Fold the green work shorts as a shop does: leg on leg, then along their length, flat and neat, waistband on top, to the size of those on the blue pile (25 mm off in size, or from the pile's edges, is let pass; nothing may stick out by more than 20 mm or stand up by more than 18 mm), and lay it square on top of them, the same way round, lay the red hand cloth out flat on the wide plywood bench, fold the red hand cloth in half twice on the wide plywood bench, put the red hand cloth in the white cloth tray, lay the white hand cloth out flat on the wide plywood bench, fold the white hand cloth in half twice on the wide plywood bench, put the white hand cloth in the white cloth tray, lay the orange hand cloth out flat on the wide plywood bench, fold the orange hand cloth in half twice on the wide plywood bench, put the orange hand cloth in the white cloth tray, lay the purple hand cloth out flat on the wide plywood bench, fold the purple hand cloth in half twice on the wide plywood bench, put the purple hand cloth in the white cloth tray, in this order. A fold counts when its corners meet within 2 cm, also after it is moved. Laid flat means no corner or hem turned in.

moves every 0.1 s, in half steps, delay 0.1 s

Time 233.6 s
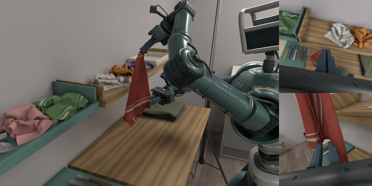C520 R506599483423518439438500579016e596605574 L501540479434567532544500590002e528538395

hold
hold
hold
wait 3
R489504491
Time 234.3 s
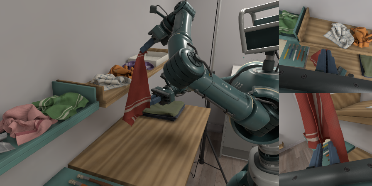C520 R506599483423518439438500579016e596605574 L501540479434567532544500590002e528538395

R479508484501500501492
R481508482500500500492
R489504488500500500494
R497500494500500500494
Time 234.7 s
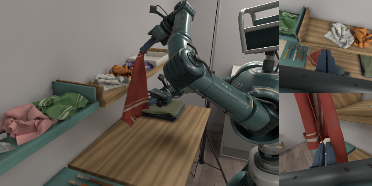C520 R503601480423518439438500579002e593606571 L501540479434567532544500590002e528538395

R502500496e497494500
R506498500
R508498506
R507500504
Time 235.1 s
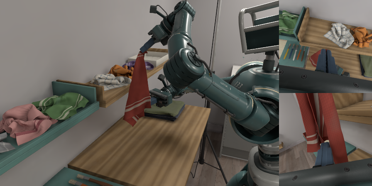C520 R503600480423517439438500579000e592605571 L501540479434567532544500590002e528538395

hold
R500500500
hold
hold
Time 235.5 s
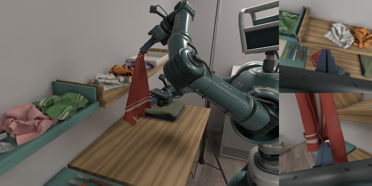C520 R504601481423518439438500579000e593606571 L501540479434567532544500590002e528538395

hold
hold
hold
hold
